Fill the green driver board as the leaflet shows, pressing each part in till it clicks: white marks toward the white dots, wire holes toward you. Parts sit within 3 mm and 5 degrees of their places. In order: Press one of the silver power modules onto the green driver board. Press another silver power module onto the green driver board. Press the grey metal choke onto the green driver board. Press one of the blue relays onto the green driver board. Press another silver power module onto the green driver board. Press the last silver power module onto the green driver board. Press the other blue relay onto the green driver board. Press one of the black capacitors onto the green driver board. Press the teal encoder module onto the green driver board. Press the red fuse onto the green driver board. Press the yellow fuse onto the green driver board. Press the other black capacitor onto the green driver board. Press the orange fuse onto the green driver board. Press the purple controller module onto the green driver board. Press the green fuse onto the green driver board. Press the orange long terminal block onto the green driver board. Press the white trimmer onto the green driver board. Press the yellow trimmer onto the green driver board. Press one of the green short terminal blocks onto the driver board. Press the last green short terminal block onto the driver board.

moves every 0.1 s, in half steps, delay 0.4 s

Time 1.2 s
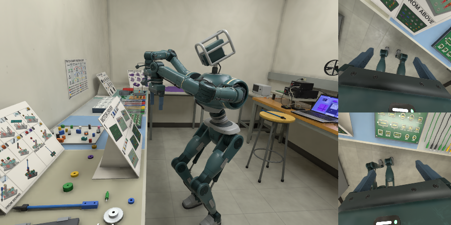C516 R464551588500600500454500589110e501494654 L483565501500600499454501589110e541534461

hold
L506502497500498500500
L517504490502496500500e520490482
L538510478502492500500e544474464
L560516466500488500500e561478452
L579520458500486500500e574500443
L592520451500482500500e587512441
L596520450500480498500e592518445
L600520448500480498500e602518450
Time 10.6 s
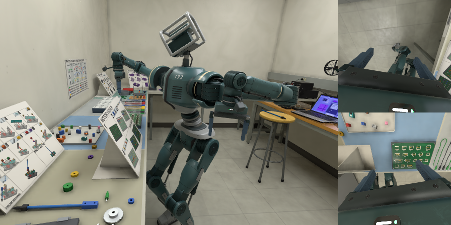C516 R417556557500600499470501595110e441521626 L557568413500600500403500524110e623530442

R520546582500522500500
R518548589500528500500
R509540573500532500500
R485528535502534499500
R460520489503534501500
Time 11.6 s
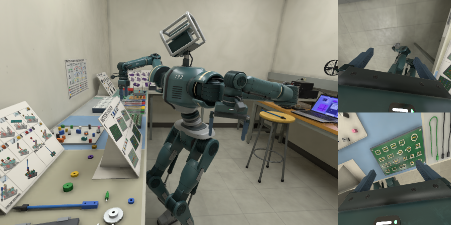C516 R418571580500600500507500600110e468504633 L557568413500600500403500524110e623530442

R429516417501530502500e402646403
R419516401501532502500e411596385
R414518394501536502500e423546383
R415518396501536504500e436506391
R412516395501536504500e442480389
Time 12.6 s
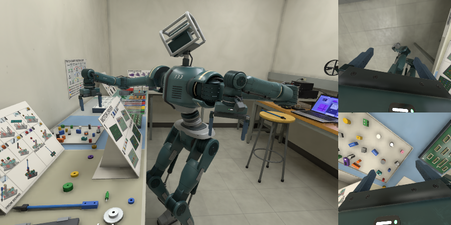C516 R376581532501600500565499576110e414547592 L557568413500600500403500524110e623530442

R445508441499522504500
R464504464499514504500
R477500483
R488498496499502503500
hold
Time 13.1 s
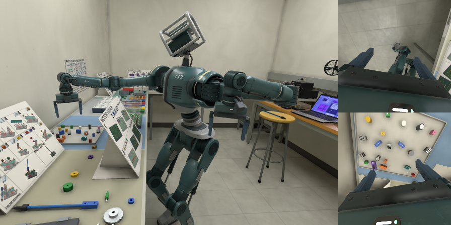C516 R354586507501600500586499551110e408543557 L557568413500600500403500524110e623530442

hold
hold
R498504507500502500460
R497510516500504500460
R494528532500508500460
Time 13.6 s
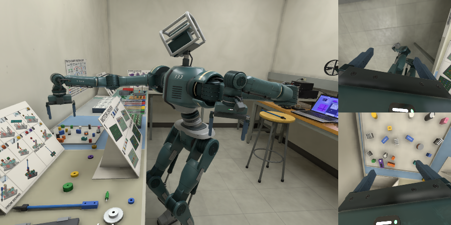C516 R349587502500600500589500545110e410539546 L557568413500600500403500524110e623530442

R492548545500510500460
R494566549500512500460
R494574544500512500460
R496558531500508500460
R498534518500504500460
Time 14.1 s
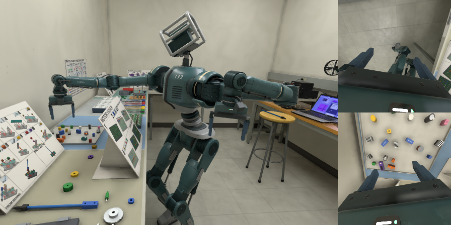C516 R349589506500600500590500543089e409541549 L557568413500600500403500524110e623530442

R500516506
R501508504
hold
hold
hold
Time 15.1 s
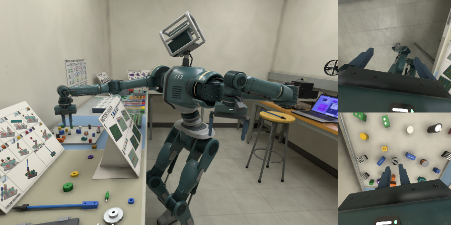C516 R347605516500600500594500535022e409549558 L557568413500600500403500524110e623530442

hold
hold
hold
R500506500
R502512499503500501500
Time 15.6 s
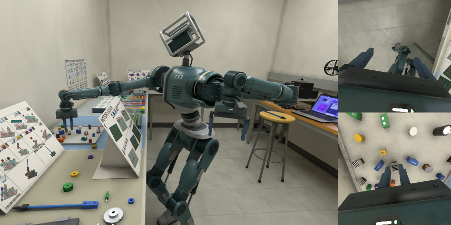C516 R348612517500600499593501536022e410552559 L557568413500600500403500524110e623530442

R502520499
R499522498
R500518500
R500510500
hold
hold
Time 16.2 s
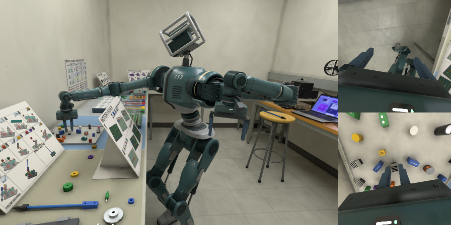C516 R348615517499600501593501536022e410553558 L557568413500600500403500524110e623530442

R499500498500500500486
hold
hold
hold
hold
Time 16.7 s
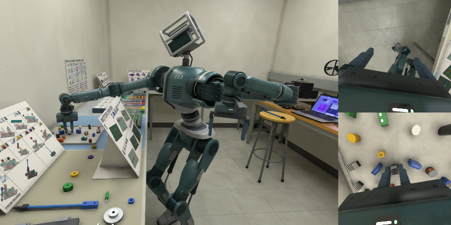C516 R348617517499600501593501536022e411554557 L557568413500600500403500524110e623530442

hold
R500488500
R503474501498500501500
R510460511
R522454526499502498500
R539456550499506498500
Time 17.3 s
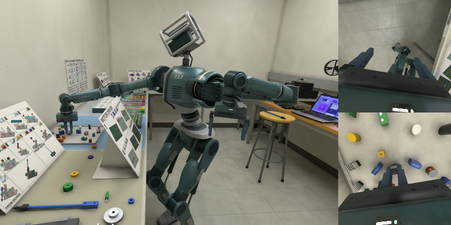C516 R348617517499600501593501536015e411554557 L557568413500600500403500524110e623530442

R557462571499508498500
R573468589499510498500
R581474599499510498500
R584478602501510497500
R585482604501512496500
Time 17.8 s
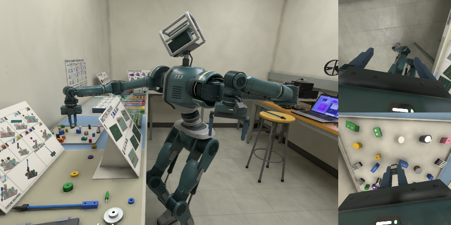C516 R354606524498600500594502534015e410552571 L557568412500600500403500524110e623530442

R585486604499512496500
R583492604499510498500
R583494604499510498500
R586498606499512498500
R585502604499512498500
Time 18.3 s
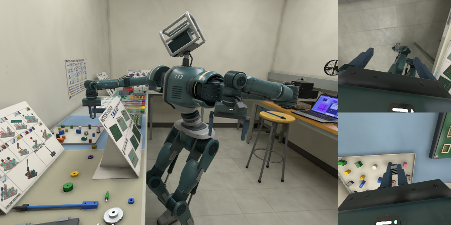C516 R376600550499600500597501525015e422547606 L557568413500600500403500523110e623530442

R582504601499512498500
R572506591499510498500
R560510574499508498500e572442519
R541514549
R523516528500504500500
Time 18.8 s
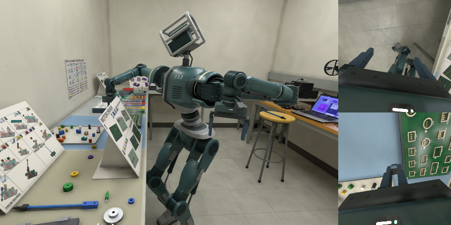C516 R399599577499600500599501516015e445524629 L557568413500600500403500524110e623530442

R511514513
R505506507
hold
hold
hold
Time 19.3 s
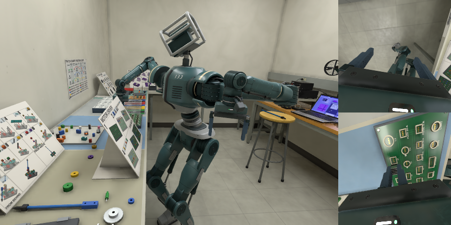C516 R411602592499600500600501510015e461510634 L557568413500600500403500524110e623530442

R497518503
R494534506502500499500
R493528505
R496512501
hold
R500502500
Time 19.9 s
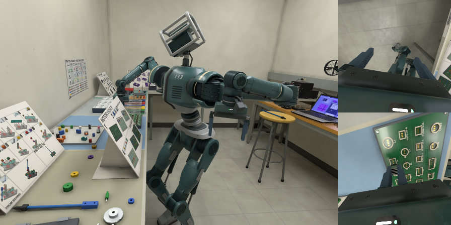C516 R411604592499600500600501510015e461510633 L557568413500600500403500524110e623530442

hold
hold
hold
R500508500
R500516500
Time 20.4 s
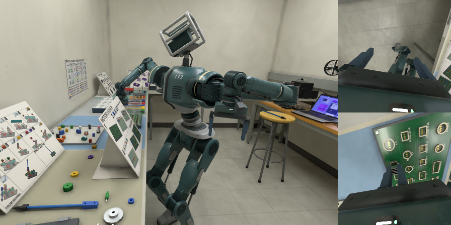C516 R410608593500600500600500510015e458512633 L557568413500600500403500524110e623530442

R502518499
R502514499
R500510500
R500512500
R500516500
R500518500498500501500
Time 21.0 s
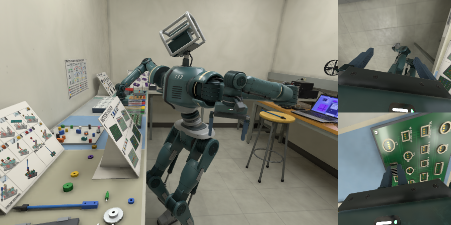C516 R410610593500600500600500510015e457513633 L557568413500600500403500524110e623530442

R503512501
hold
hold
R503504501
R501500502
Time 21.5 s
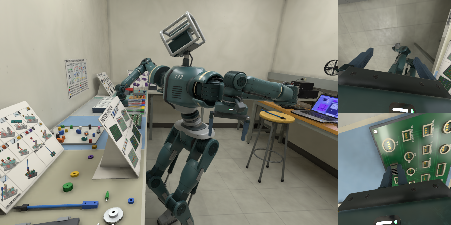C516 R410612593499600500600501510015e456513633 L557568412500600500403500524110e623530442

R500498500
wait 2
R501502502
R501506502
R501504502
R501502502499500498514
R501502502499500498508
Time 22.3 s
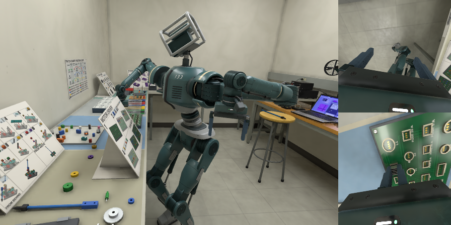C516 R410612593499600500600501510015e456513633 L557568413500600500403500524110e623530442

hold
hold
hold
hold
R500492500
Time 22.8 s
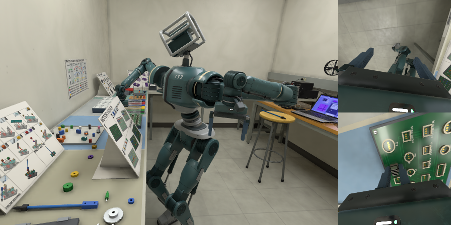C516 R410612593500600500600500510023e456513633 L557568413500600500403500524110e623530442

R499484498
R499476498
R501474497
R497478486500502500500
R489482468500506500500
R481490439500510500500
R473494412500514500500
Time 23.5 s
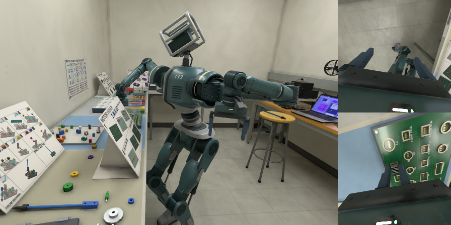C516 R410609593500600500600500510023e457512633 L557568413500600500403500524110e623530442

R469500392500518500500
R463502382500520500500
R462506373500520500500
R463508375501520502500
R465512375501520502500
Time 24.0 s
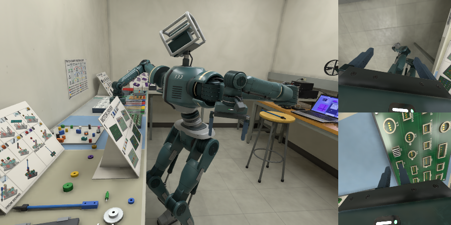C516 R406605581500600500600500503023e451518631 L557568413500600500403500524110e623530442

R463514377500518500500e433582405
R468516390500516500500e444556405
R475514409499514503500e461542418
R483516438499510503500
R490516465
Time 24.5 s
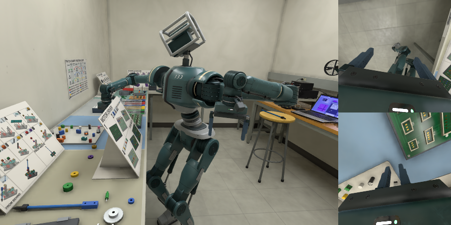C516 R396607548500600500599500483023e429545615 L557568413500600500403500524110e623530442

R495510485500502500500
R498504494
R499502498
hold
hold
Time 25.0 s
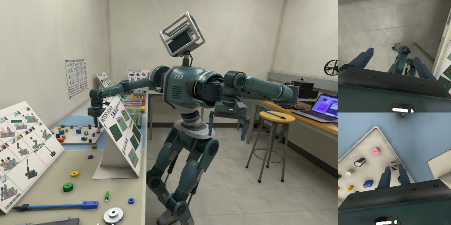C516 R389611528500600500596500473023e419556597 L557568412500600500403500524110e623530442

hold
R501506502
R499514504500502500500
R499520503
R501524502
R500518500
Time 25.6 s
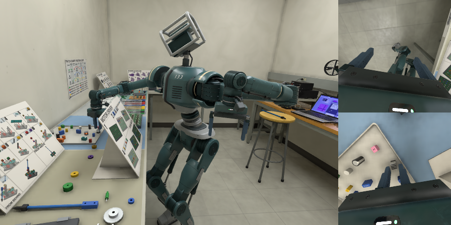C516 R389612527500600500596500472023e419556596 L557568413500600500403500524110e623530442

R500510500
hold
hold
R500500500500500500485
hold
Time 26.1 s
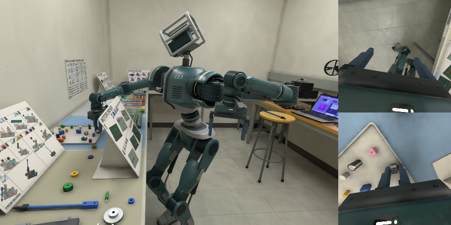C516 R389616527500600500596500471023e419558596 L557568413500600500403500524110e623530442

hold
hold
hold
hold
R500488500
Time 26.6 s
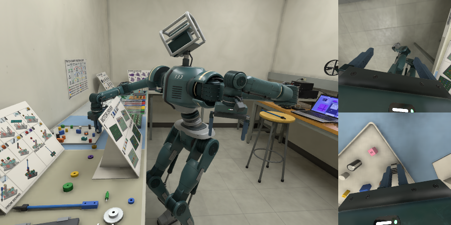C516 R389617527500600500596500471015e419558596 L557568413500600500403500524110e623530442

R501474502
R508464512498496501500
R520460527500490500500
R535464551500484500500
R550474571500478500500
R565484590499470498500
R572490598499468498500
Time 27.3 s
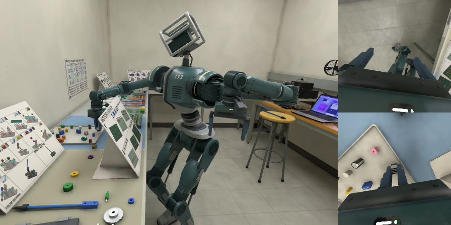C516 R390612528500600499596500473015e419556597 L557568413500600500403500524110e623530442

R566496593499470498500
R554502576501476497500
R537508553501482497500
R521512529500490500500
R512510515500496500500
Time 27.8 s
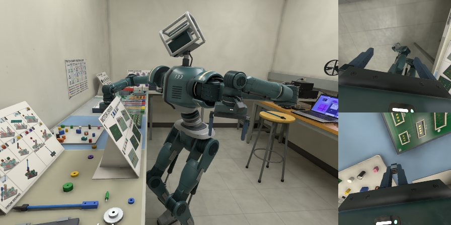C516 R402606545499600499600501492015e431542618 L557568413500600500403500524110e623530442

R505506507
hold
hold
hold
R497508499500498500500
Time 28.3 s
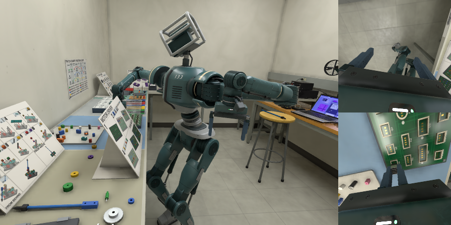C516 R414607560499600499600501509015e440530626 L557568413500600500403500524110e623530442

R497514499
R500516500
R500514500
R500512500
R500510500
R500508500
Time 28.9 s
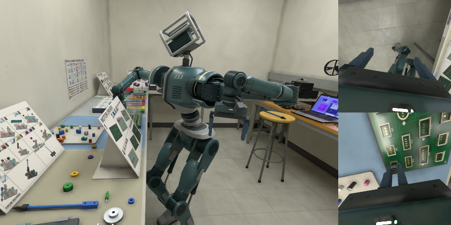C516 R413609560500600499600500510015e440530626 L557568413500600500403500524110e623530442

R500510500
hold
hold
R500506500
R500502500
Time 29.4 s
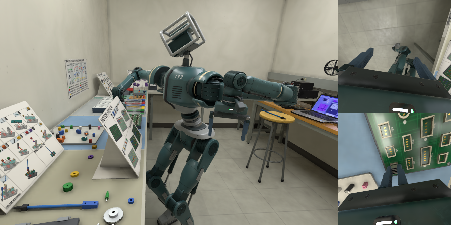C516 R413612560499600500600501510015e439531626 L557568413500600500403500524110e623530442

R500498500
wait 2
R499502498
R500506500
hold
R500502500500500500515
R500502500500500500508
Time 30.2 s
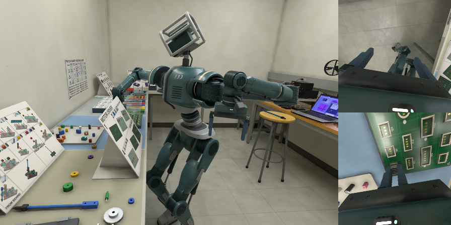C516 R413612560500600500600500510015e439531626 L557568413500600500403500523110e623530442

hold
R500500500
hold
hold
R500494500
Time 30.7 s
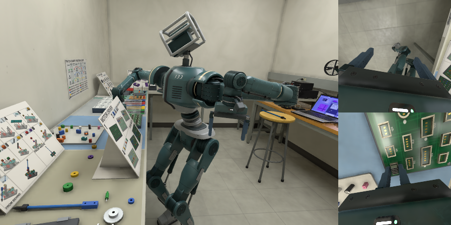C516 R413612560500600500600500510023e439532626 L557568413500600500403500524110e623530442

R500486500
R500478500
R499476498500502500508
R489478487500508500500
R476482473500518500500
R455490450500532500500
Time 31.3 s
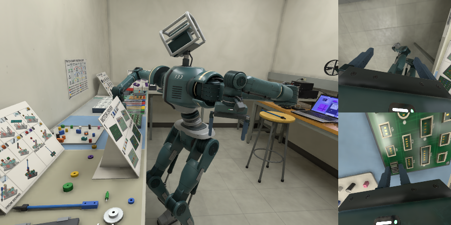C516 R413610560499600500600501510023e439531626 L557568413500600500403500524110e623530442

R436496431500546500500
R422502415500558500500e434576421
R413508403500566500500
R409512398501568502500
R410518400501568502500
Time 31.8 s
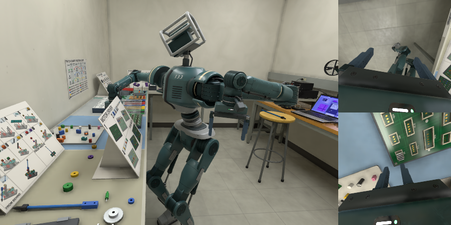C516 R406605552500600500600500492031e435536623 L557568413500600500403500524110e623530442

R418520412501562502500
R432522426501552502500
R453520451501534502500
R471518472499520503500
R486514490499510503500
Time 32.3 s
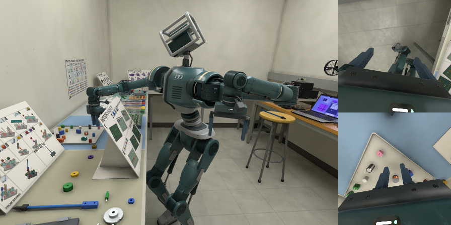C516 R383608527501600499577499436031e418555597 L557568413500600500403500523110e623530442

R495508498
hold
R499500498
hold
hold
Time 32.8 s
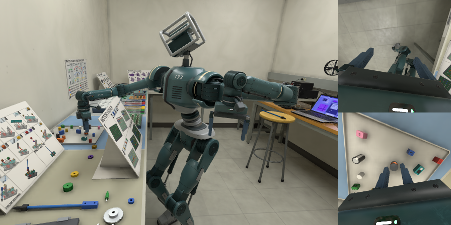C516 R374612518501600499560499420031e414559581 L557568413500600500403500524110e623530442

hold
R499506503501500502500
R497510503
R497516503
R499518503
R503516501
R502508499
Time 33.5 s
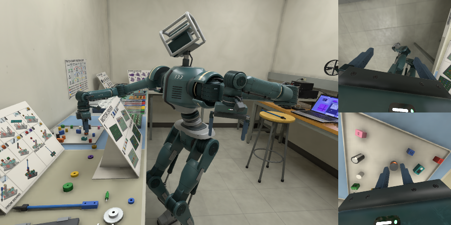C516 R373613518500600499560500420031e414559581 L557568413500600500403500524110e623530442

R499504498
hold
hold
R500498500500502500483
hold
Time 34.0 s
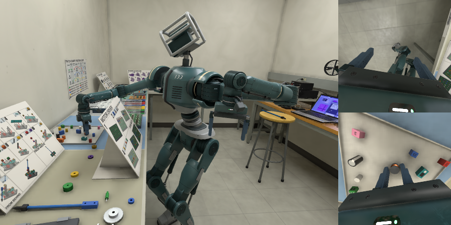C516 R373617518500600500560500420031e415561581 L557568413500600500403500524110e623530442

hold
hold
hold
hold
R500488500
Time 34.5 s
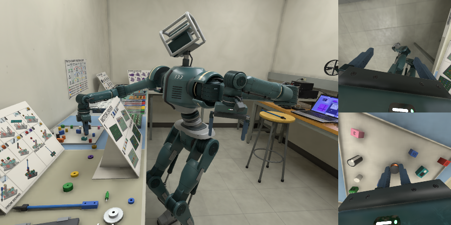C516 R373617518500600500559500420023e415561581 L557568413500600500403500524110e623530442

R501474504
R505462515
R513460531
R520464559
R531472582
R539478605
R543480616
